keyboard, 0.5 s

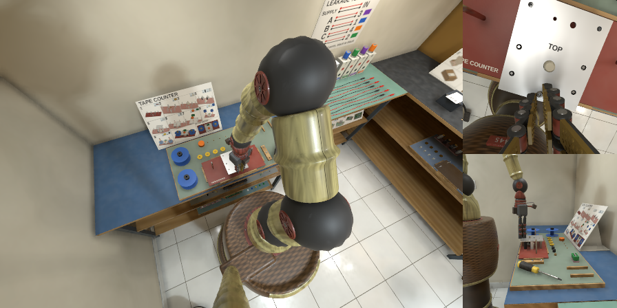R 40 828 378, 1 100 0, 74 0 67, 8. Camera 1728, 0 87 49, 100 0 0

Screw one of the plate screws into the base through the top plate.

> a1 s1 e8 x3
